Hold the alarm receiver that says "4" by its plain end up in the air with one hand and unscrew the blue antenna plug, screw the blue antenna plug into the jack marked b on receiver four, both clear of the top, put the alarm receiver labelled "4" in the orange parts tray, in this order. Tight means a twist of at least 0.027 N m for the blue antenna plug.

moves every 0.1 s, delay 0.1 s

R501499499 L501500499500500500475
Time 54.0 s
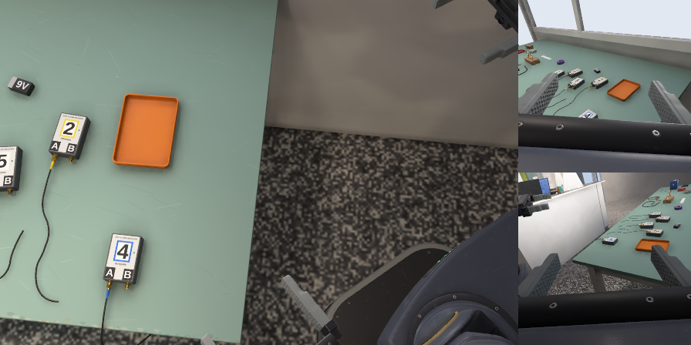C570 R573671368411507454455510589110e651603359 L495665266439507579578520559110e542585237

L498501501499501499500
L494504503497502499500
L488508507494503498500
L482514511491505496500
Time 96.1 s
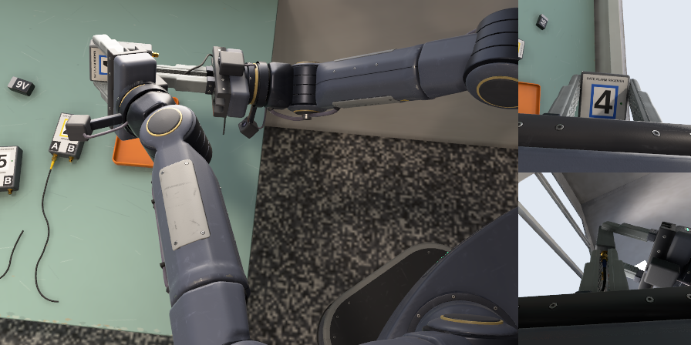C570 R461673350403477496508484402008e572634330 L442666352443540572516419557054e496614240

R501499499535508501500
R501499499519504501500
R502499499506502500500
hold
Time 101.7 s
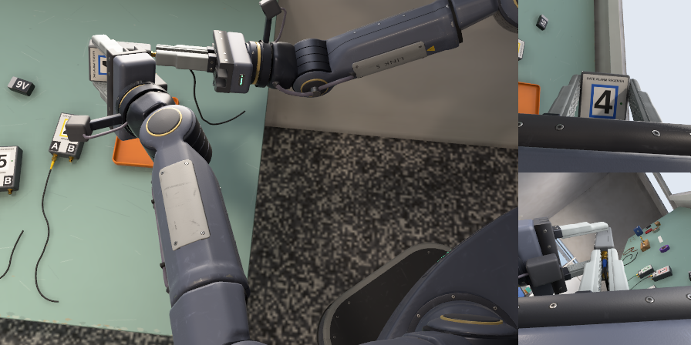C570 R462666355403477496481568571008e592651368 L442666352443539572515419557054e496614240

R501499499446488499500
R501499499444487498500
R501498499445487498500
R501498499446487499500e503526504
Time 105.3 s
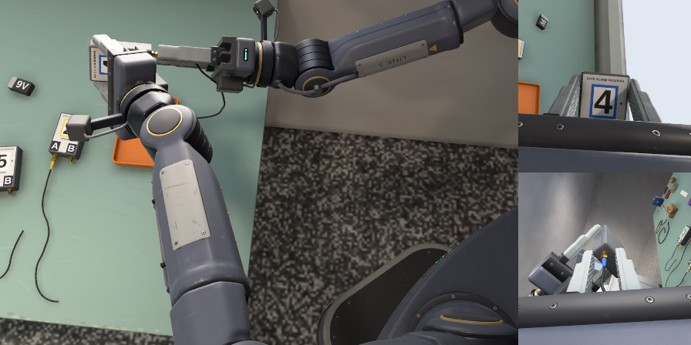C570 R462667355403477496479581555026e592653368 L442666353443539572516419557054e496614240

R501499500554513502500
R501498500554513502500
R502499500554513502500
R502499499554513502500
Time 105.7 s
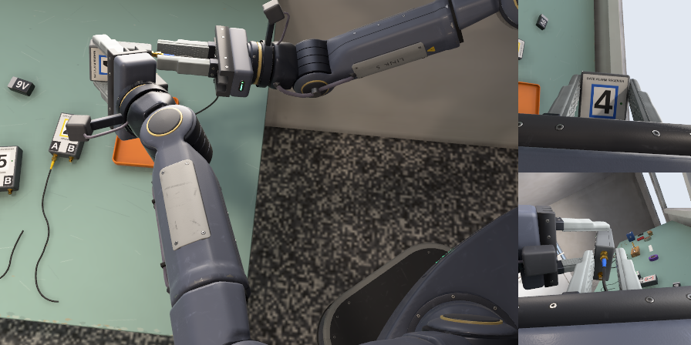C570 R462666355403477496492516598026e589644363 L442666353443539572516419557054e496614240

R501499499554513501500
R501499499554513501500
R501498500553512502500
R501499500554512502500
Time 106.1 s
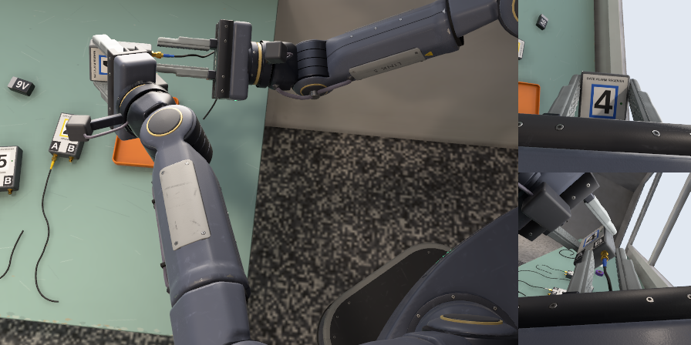C570 R462666355403477496511441580026e585637356 L442666353443539572516419557054e496614240

R501499500555513502500
R502499499554513502500e489489478
R502499499553513502500
R501499499554513502500
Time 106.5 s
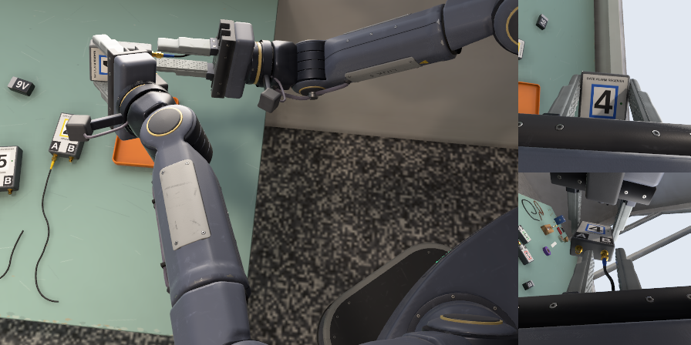C570 R462666355403477496523403511026e581633348 L442666353443539572516419557054e496614240

R501499500555513502500
R501499500554513502500
R502499500554513502500
R502499499553513501500
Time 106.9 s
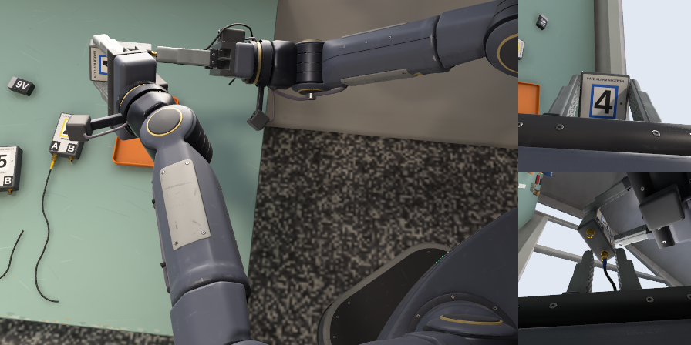C570 R462666355403477495520428434026e577631339 L442666353443539572516419557054e496614240

R501499499553513502500e488499474
R501499500550512502500
R501499500538509502500
R502499500522506501500
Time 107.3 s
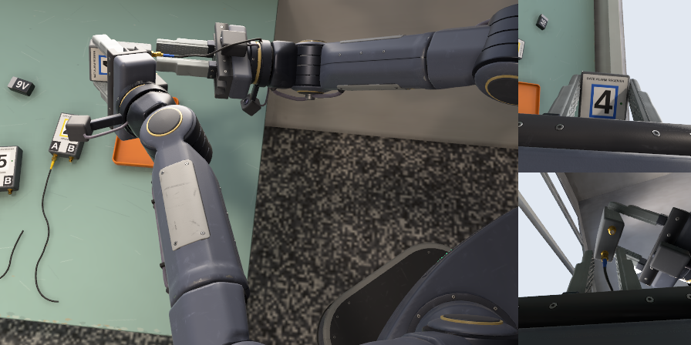C570 R462666355403477495508488401026e573630330 L442666352443539572516419557054e496614240

hold
R502499499502501500500
hold
R501499500500500500475
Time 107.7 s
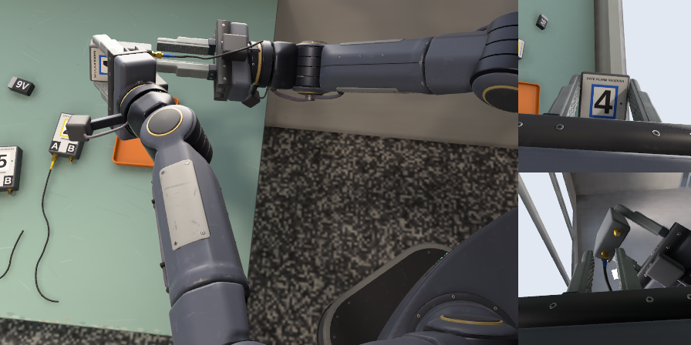C570 R462666355403477496505496400026e573630328 L442666353443539572516419557054e496614240

hold
hold
hold
hold
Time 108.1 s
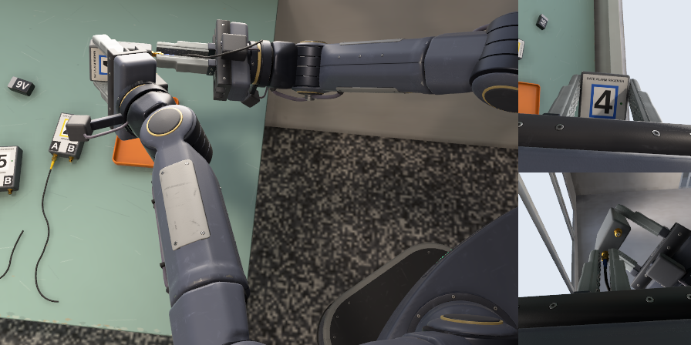C570 R462666355403477496505496400008e573630329 L442666353443539572516419557054e496614240

hold
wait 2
R502499499496499500504
R502499499478495499500
R502499500458490499500
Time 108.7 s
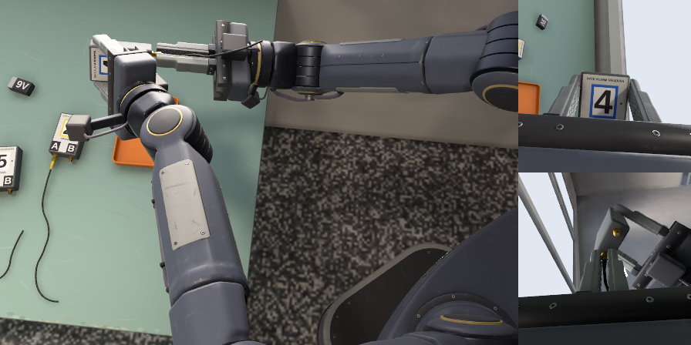C570 R462666355403477496508483402008e574630330 L442666352443539572516419557054e496614240

R502499500448488499500
R502499500445487498500
R502499500445487498500
R502498500447487499500e508506520
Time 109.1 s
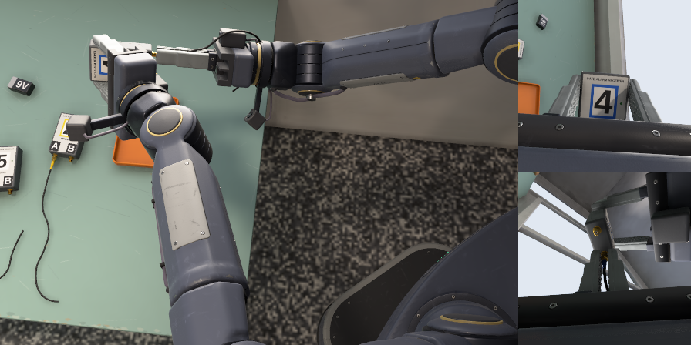C570 R462666355403478496521419445008e578630341 L442666353443539572516419556054e496614240

R502499500447488499500
R501499499447488499500
R502499499446487499500
R502499500446487499500
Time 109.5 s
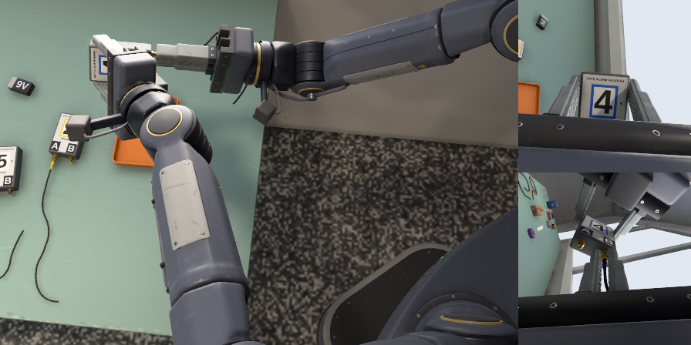C570 R462666355403477496522405523008e582633349 L442666353443539572516419557054e496614240

R502499500446487498500
R502499500446487498500
R502499499445487499500
R502499499446488499500
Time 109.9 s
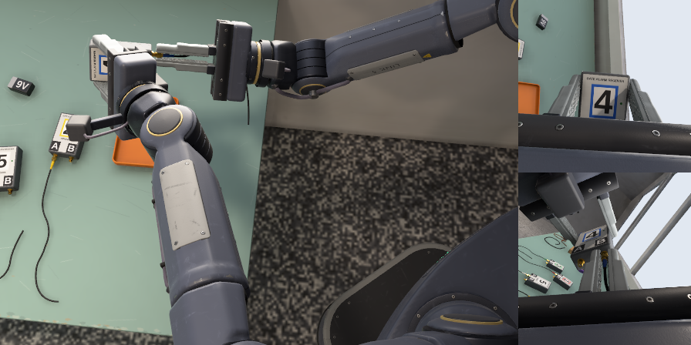C570 R462666355403477496508452587008e586639358 L442666353443539572516419557054e496614240

R501499499446488499500e506515513
R501499500447487499500
R502499500446487499500
R502499500445487498500
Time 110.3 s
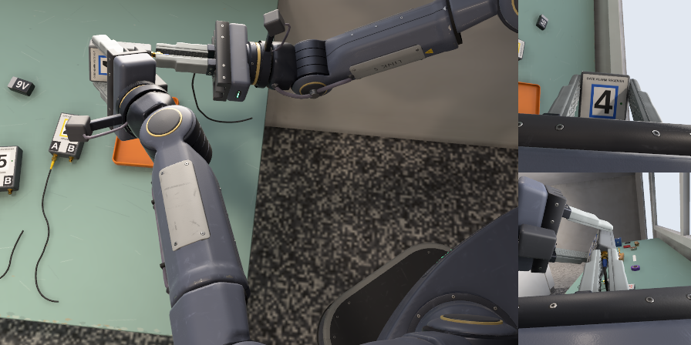C570 R462666355403477496489529595008e589645364 L442666353443539572516419557054e496614240

R502499499446487498500
R502499499446487498500
R502499499446488498500
R502499499445488499500
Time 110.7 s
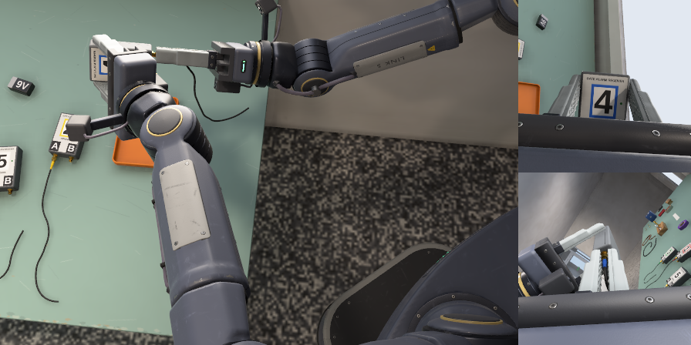C570 R462666355403478496478587544008e592654369 L442666353443539572516419557054e496614240

R501499499445487499500
R501499500446487499500
R502498500446487498500
R502498499446487498500
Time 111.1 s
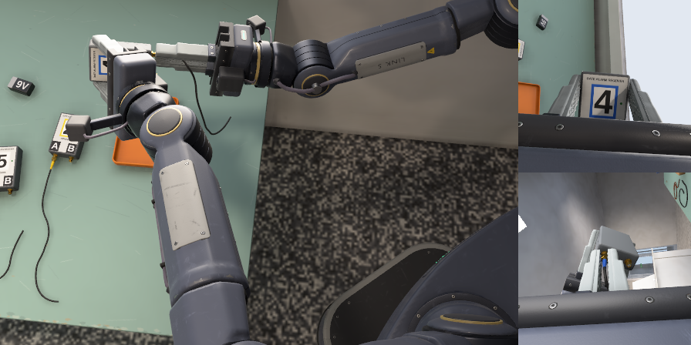C570 R462666355403477496481591462008e595666372 L442666353443539572516419557054e496614240

R502498499447488499500
R502499499446488499500
R502499499446487499500
R502498500449488499500
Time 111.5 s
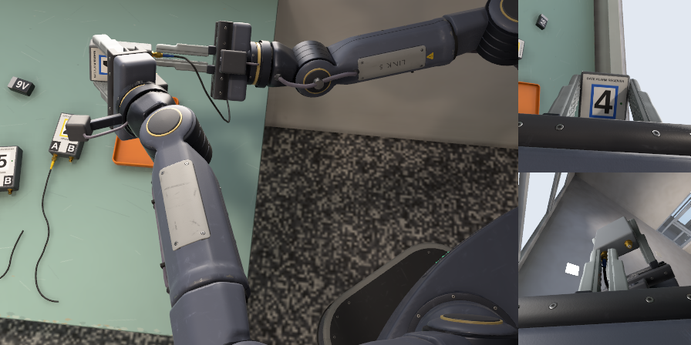C570 R462666355403477496495536407008e596679372 L442666352443539572516419557054e496614240

R502498500461491499500
R502498500477495500517
R502499499490498500500
R502499499497499500500
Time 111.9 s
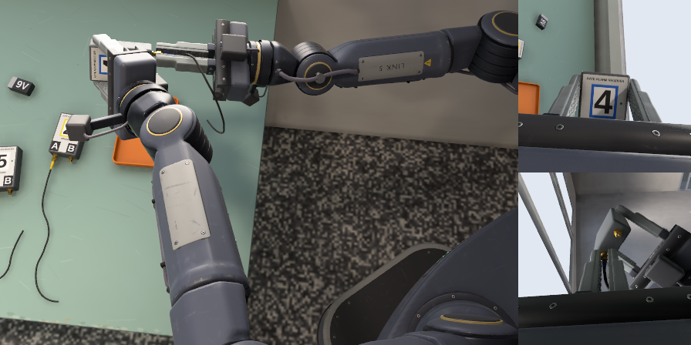C570 R462666355403477496505497400008e596686370 L442666353443539572516419556054e496614240

hold
hold
hold
R502498499504501501500
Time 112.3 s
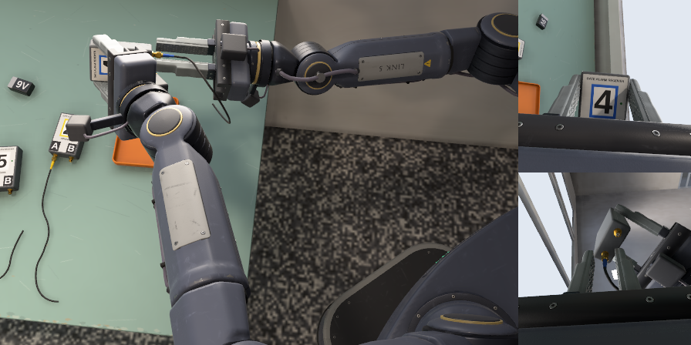C570 R462667355403477496505496400025e596686370 L442666353443539572516419557054e496614240

R502498499522506501500e498482504
R501499499542510501500
R502498500553512502500
R502499500554513502500
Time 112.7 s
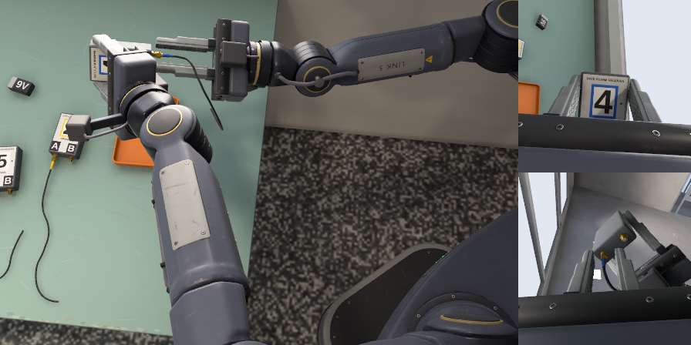C570 R462666355403477496493545411025e596677372 L442666352443539572516419557054e496614240

R502498499555513502500
R501499499553513501500
R501499500554513502500
R502499500555513502500
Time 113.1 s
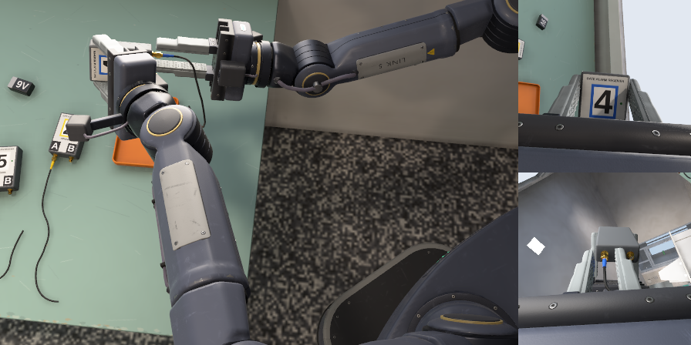C570 R462666355403477496479594473025e594663372 L442666353443539572516419557054e496614240

R502499500555513502500
R502498499555513502500
R501498499554513502500
R501499499553513502500
